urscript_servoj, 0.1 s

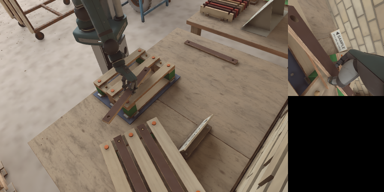R joints -43 32 114 -8 -33, 480 389 1010, 35 -13 -93, 35 94 0, 21, tips 14 22 124, 15 71 125, 7 45 63. Torso joints 729. Base. Camera 1049 708 1738, -58 -25 -77, -25 96 -12
servoj([-0.7584, 0.5538, 1.9864, -0.1351, -0.5806])
rq_move(200)
set_thumb([0.014, 0.022, 0.124])
set_index([0.015, 0.071, 0.125])
set_middle([0.007, 0.045, 0.063])
set_torso([0.729])
set_base([0.000, 0.000, 0.0000])

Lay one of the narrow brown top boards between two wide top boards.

servoj([-0.7592, 0.5521, 1.9877, -0.1352, -0.5804])
rq_move(240)
set_thumb([0.015, 0.043, 0.118])
set_index([0.018, 0.050, 0.119])
set_base([-0.060, 0.001, -0.0378])
